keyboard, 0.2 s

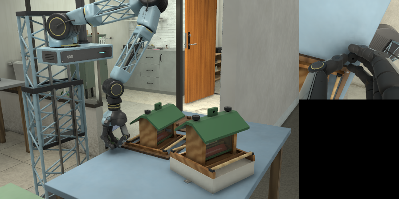R -176 573 1370, 0 100 0, -94 0 34, 21, tips 0 -14 172, 30 6 172, 0 30 180, -30 6 172. Base. Camera 609, -1 25 97, 100 3 0

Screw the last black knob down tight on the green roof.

> d2 r41 w2 x15 thumb 0 -6 3 index 0 3 1 middle 0 7 3 ring 0 3 2
